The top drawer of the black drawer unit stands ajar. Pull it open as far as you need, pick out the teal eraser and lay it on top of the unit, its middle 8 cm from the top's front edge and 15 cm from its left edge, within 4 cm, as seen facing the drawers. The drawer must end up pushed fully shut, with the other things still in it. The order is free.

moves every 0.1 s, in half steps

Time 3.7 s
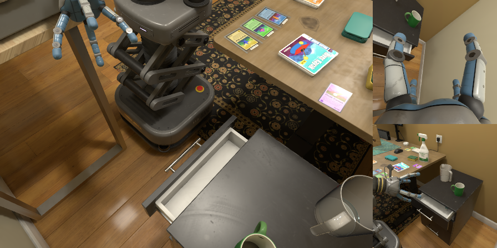C557 R459582346535542416410493458126t500427623i572500623m500572623r428500623e465512443

R500502504t500501500i499500500m500499500r501500500
Rt500502500i496500501m500496501r504500501
R502500504t500516505i493500502m500483505r517500505
Rt500517504i493500501m500483504r517500504
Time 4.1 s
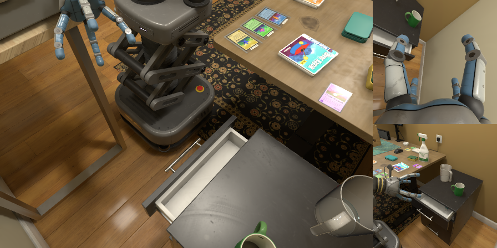C557 R459582346535542416410493458114t500436626i568500624m500564626r436500626e465512443

Rt500515503i493500501m500483503r517500503
Rt500509501i494500501m500483502r517500502
Rt500508500i493500501m500483501r517500501
Rt500507499i494500500m500483500r517500500
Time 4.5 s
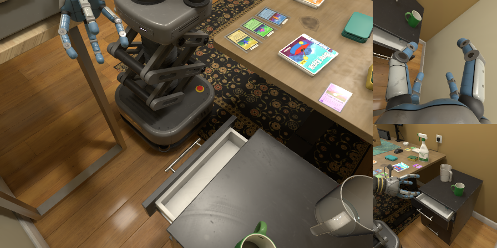C557 R459582346535542416410493458080t500450628i560500626m500544628r456500628e465512443

Rt500507499i495500500m500483499r517500499
Rt500508498i495500499m500483498r517500498
Rt500510497i495500499m500485497r516500497
Rt500510497i495500499m500489497r516500496
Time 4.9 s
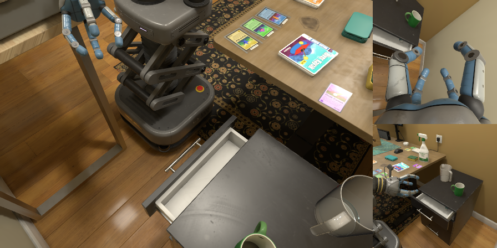C557 R459582346535542416410493458050t500461625i553500625m500525626r476500626e465512443

Ri495500499m500492497r516500495
Ri495500499r515500494
Ri495500499m500497498r515500493
R502502504i497500499r514500492
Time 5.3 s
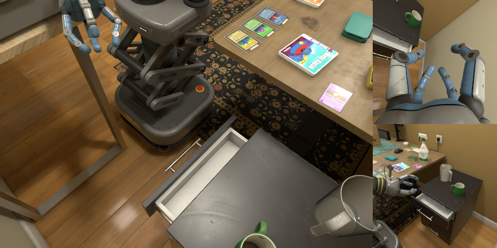C557 R459582346535542416410493458040t500465624i547500624m500519623r494500619e465512443

R502502506r513500491
Rr513500491
R502500506r512500490
Rr511500489
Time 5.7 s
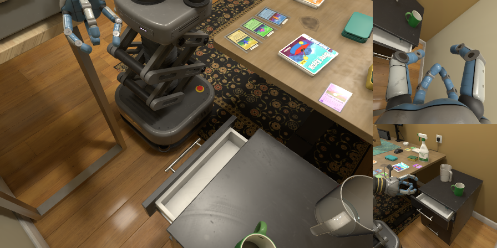C557 R459582346535542416410493458039t500465624i546500623m500518623r509500609e465512444

Rr510500488
Rr507500490
R502508504502500500500r505500491
R504522508508500500500r503500493
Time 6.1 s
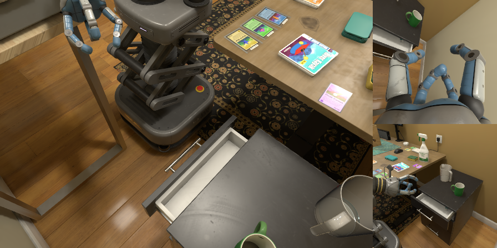C557 R460583347535543417410493458039t500466623i546500623m500518623r517500596e465512443

R509540512518498501500r502500494
R509560516526498501500r501500494
R507578522534500502500r500500495
R506594530542502506500r500500495
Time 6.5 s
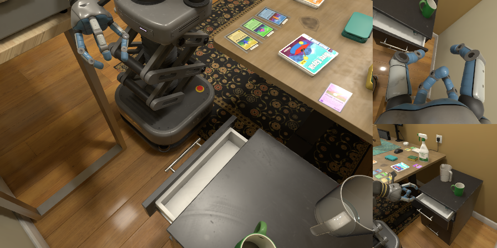C557 R461595349536557426410500457039t500466623i546500623m500518623r518500590e464514439

R500602536547504511500r500500495
R492610540547504515500r500500495
R484610543545506522500r500500495
R476608543542508528500r499500495
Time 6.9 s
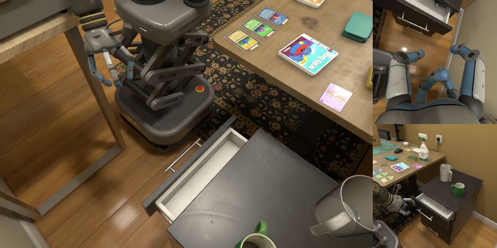C557 R458621359523585453408503461039t500466623i546500623m500518623r518500583e462518430

R470602536536508532500r499500495
R465594526526508535500
R467584512514506537500
R474574497504502536500
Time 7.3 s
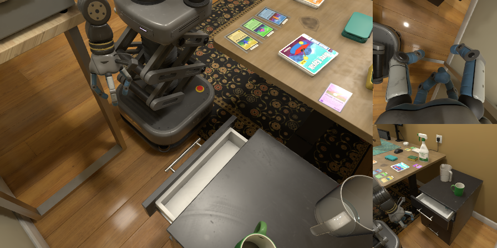C557 R450640362497594467408485465039t500466623i546500623m500518623r517500579e462525419

R487562477492496531500
R506556468483492521500
R528554462477488511500
R552550459472484500500
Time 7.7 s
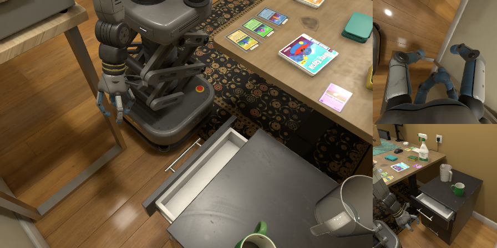C557 R451650355487589457412469463039t500466623i546500623m500518623r517500579e465535408

R574544460471482490500
R590538469475480479500
R601536482480478473500
R604534498486478469500
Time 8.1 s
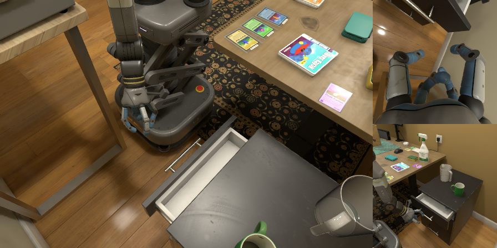C557 R472660347509580440415475454039t500466623i546500623m500518623r517500579e470546400

R599528509490478466500
R589522517496480466500
R579520524500484470500
R563516525501486476500
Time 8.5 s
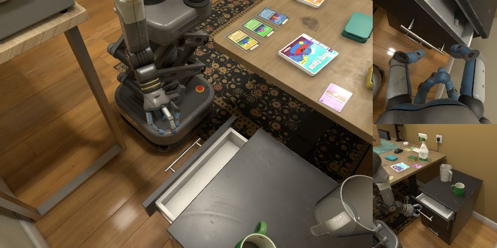C557 R491664350534573441418493443039t500466623i546500623m500518623r517500579e473554396

R545508520501490482500
R529504516501494488500
R515502509502496494500
hold
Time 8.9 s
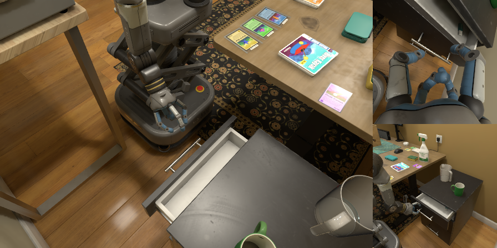C557 R496665352542571444420500440039t500466623i546500623m500518623r517500579e474556395

hold
hold
R502504504
R502514504e486524497
R502530504e486540497
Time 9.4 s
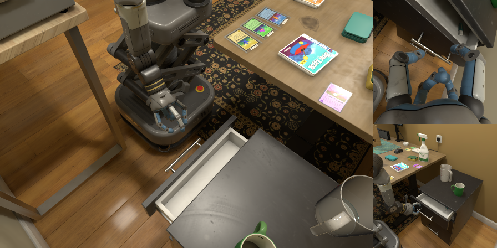C557 R496666352542571444420500440039t500466623i546500623m500518623r517500579e474557395

R502544504e486554497
R502552504e486560495
R502548504e486558495
R500538504e486548497
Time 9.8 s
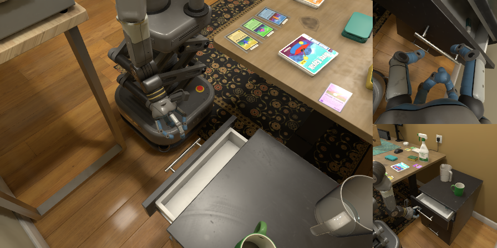C557 R496677352543571444420500440039t500466623i546500623m500518623r517500579e474568395

R500534504e486544499
R502528502e488538501
R502516502e488526501
R502504504
